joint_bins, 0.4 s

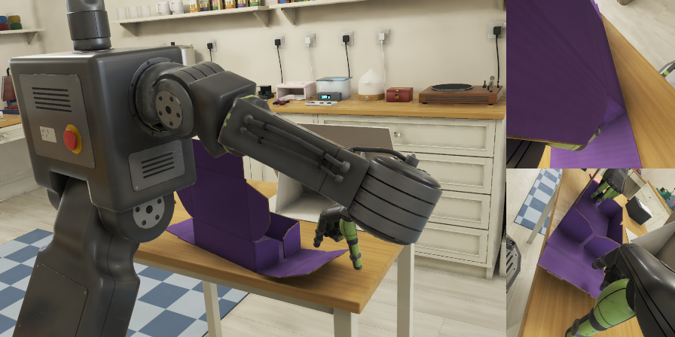R joints 6 71 -29 109 108 -55 -73, 336 -266 867, 4 14 -99, 14 98 14, 65, tips 15 -9 124, 15 99 126, 6 44 74, -10 40 66, -21 39 60. L joints 52 55 -84 113 81 -46 -29, 335 131 832, -9 4 -100, -15 99 5, 0, tips 15 -41 123, 24 -53 126, 4 -52 124, -10 -43 56, -22 -42 50. Torso joints 474. Base. Camera -434 -757 1335, 71 64 -29, 65 -75 -8

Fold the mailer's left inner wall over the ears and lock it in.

126 127 127 129 125 131 130 151 128 131 128 128 127 128 128 128 128 128 128 128 128 128 128 128 128 128 128 128 128 128 1 128 128 128 128 129 128 128 131 127 128 128 128 128 128 128 128 128 128 128
